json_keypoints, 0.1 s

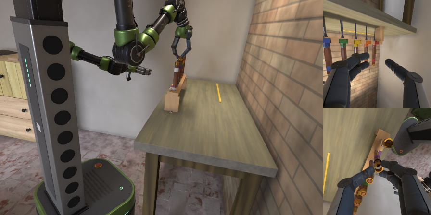R 461 -220 1039, -5 3 -100, -88 48 6, 9, tips 0 -13 144, 12 16 146, -12 10 145. L 482 43 900, 91 -38 -19, 40 92 4, 35, tips 0 27 146, 12 -26 146, -12 -25 147. Base. Camera -362 -863 1181, 68 61 -39, 69 -72 8
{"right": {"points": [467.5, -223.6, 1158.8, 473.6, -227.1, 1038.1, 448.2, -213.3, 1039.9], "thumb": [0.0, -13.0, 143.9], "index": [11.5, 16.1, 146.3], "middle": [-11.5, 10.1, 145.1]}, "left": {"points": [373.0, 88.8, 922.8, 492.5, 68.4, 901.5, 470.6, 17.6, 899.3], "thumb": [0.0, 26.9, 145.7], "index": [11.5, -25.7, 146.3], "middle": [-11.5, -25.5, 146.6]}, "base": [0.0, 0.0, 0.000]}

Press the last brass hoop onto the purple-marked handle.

{"right": {"points": [468.1, -223.3, 1157.6, 470.3, -224.0, 1037.2, 452.7, -214.6, 1038.5], "thumb": [0.0, 6.0, 135.0], "index": [11.5, -5.4, 136.8], "middle": [-11.5, -1.3, 140.2]}, "left": {"points": [373.1, 88.7, 922.7, 492.7, 68.3, 901.4, 470.8, 17.4, 899.2], "thumb": [0.0, 26.8, 145.8], "index": [11.5, -25.2, 146.5], "middle": [-11.5, -25.0, 146.5]}, "base": [-0.1, 0.1, 0.000]}
